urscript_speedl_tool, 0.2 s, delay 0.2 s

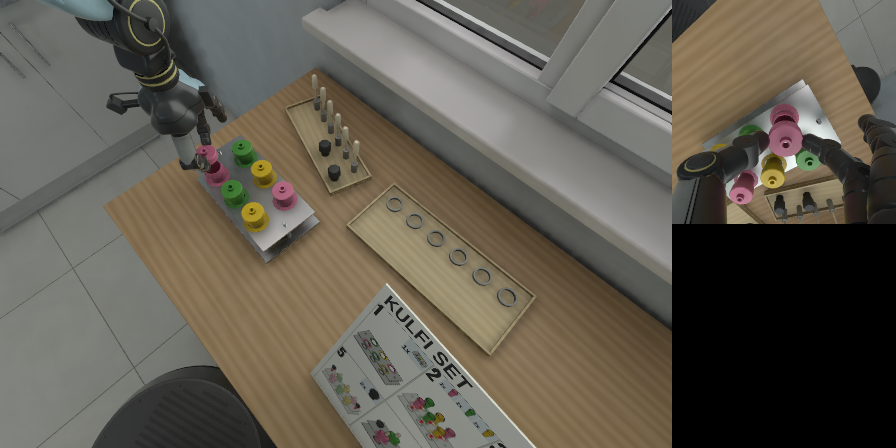R -277 540 432, 0 100 0, -10 0 100, 38, tips 0 -30 175, 30 96 176, 0 32 178, -30 94 176. Base. Camera 689, -2 90 44, 100 2 0

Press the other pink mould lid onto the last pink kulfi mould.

speedl(in_tool([-0.001, -0.003, 0.002, 0.00, 0.00, 0.00]), a=5)
rq_move(215)
set_thumb([0.000, 0.000, 0.000])
set_index([0.000, 0.000, 0.000])
set_middle([0.000, 0.000, 0.000])
set_ring([0.000, 0.000, 0.000])
set_base([0.000, 0.000, 0.00])
